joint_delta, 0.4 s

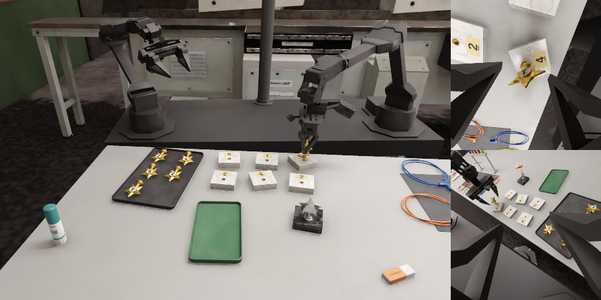R joints 35 -57 139 8 43 176, 248 -312 255, 62 56 -55, 63 -77 -8, 66. L joints 53 33 66 0 79 131, 367 58 72, 1 -1 -100, -98 21 -1, 66. Camera 1206 -180 526, -87 0 -49, 1 100 0

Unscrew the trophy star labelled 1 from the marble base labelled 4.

L500500500500501050500
